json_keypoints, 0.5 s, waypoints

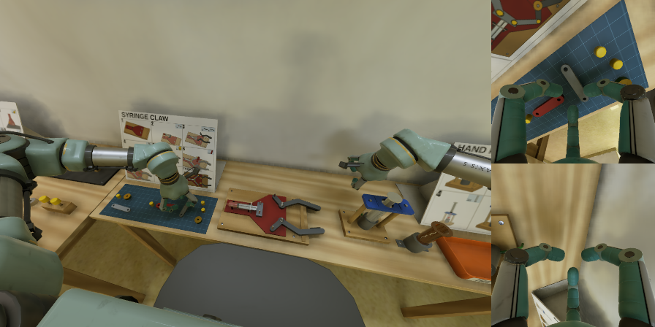R 572 -323 120, 44 -8 -89, 80 -42 43, 29, tips 0 -22 133, 19 11 132, -19 11 133. L 397 309 30, 0 0 -100, -8 -100 0, 35, tips 0 26 133, 22 -13 133, -22 -13 133. Base. Camera 106 14 583, 70 12 -71, 17 -98 0
{"right": {"points": [518.8, -313.2, 227.4, 552.4, -313.0, 109.7, 591.3, -333.3, 130.8], "thumb": [0.0, -22.5, 132.8], "index": [19.4, 10.9, 132.3], "middle": [-19.4, 11.1, 132.6]}, "left": {"points": [397.2, 309.3, 149.6, 394.5, 281.8, 29.6, 398.9, 337.1, 29.6], "thumb": [0.0, 25.6, 132.6], "index": [22.2, -13.0, 132.7], "middle": [-22.3, -12.9, 132.9]}, "base": [0.0, 0.0, 0.000]}

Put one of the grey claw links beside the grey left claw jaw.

{"right": {"points": [519.0, -313.2, 227.3, 552.4, -312.9, 109.4, 591.7, -333.3, 130.7], "thumb": [0.0, -23.1, 132.1], "index": [19.4, 11.1, 132.3], "middle": [-18.9, 11.4, 132.3]}, "left": {"points": [397.7, 310.5, 120.0, 394.8, 282.8, 0.0, 399.7, 338.4, 0.0], "thumb": [0.0, 26.3, 133.4], "index": [22.3, -13.1, 132.6], "middle": [-22.4, -13.1, 132.8]}}
